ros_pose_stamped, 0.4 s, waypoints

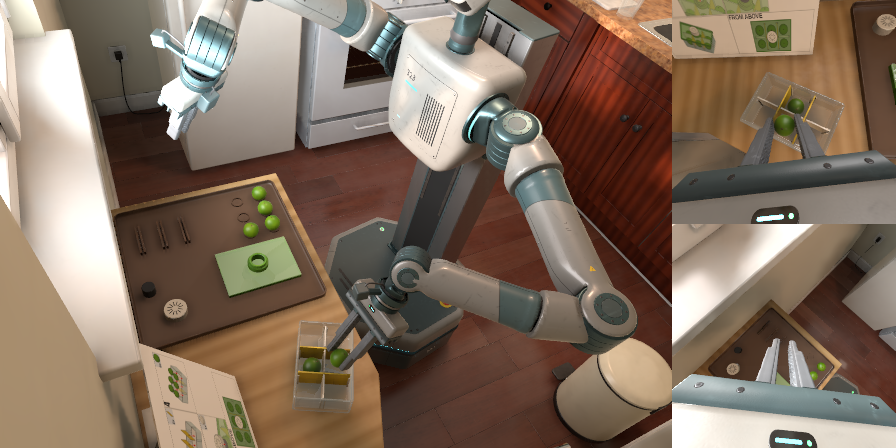R 707 -119 364, 18 -39 -90, -90 -44 1, 17. L 595 375 87, 49 -1 -87, -1 -100 0, 38. Base. Camera 945 699 1041, -43 -50 -75, -83 55 11
right_pose: {position: {x: 0.7073, y: -0.1194, z: 0.3637}, orientation: {x: 0.828, y: -0.515, z: 0.185, w: 0.120}}
right_gripper: {position: 0.0167}
left_pose: {position: {x: 0.5952, y: 0.3745, z: 0.0874}, orientation: {x: 0.967, y: -0.006, z: 0.255, w: 0.002}}
left_gripper: {position: 0.0377}
base: {forward: 0.0000, left: 0.0000, turn_left: 0.000}

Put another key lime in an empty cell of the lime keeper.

right_pose: {position: {x: 0.7072, y: -0.1192, z: 0.3640}, orientation: {x: 0.828, y: -0.515, z: 0.185, w: 0.120}}
left_pose: {position: {x: 0.5956, y: 0.3749, z: 0.0762}, orientation: {x: 0.967, y: -0.006, z: 0.254, w: 0.002}}
left_gripper: {position: 0.0345}
base: {forward: -0.0001, left: 0.0003, turn_left: 0.000}
